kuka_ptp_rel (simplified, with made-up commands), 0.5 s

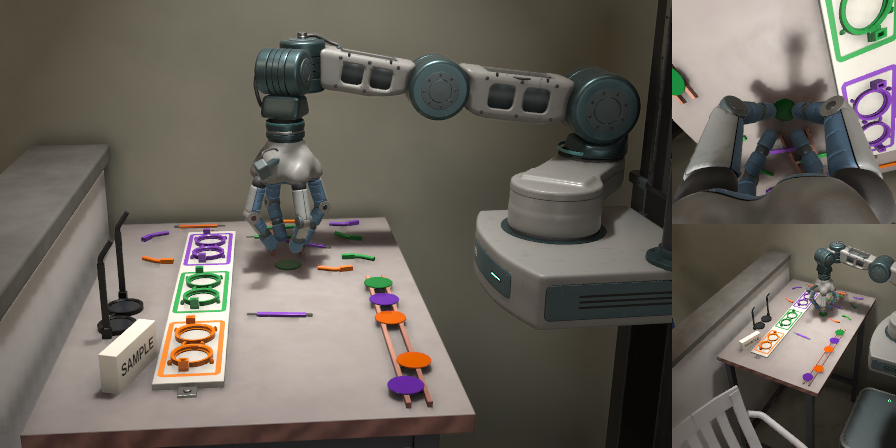R joints 130 -126 75 15 -67 90 133, 460 -93 48, 0 0 -100, 35 -94 0, 36, tips 0 -28 157, 28 0 157, 0 27 157, -28 0 157. Torso joints 531. Base. Camera 540 1222 494, -11 -94 -31, -99 12 0

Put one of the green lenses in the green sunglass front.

PTP_REL {A1 0.65, A2 -0.49, A3 4.14, A4 -4.15, A5 -0.15, A6 0.01, A7 -0.02}
GRIP(36.1)
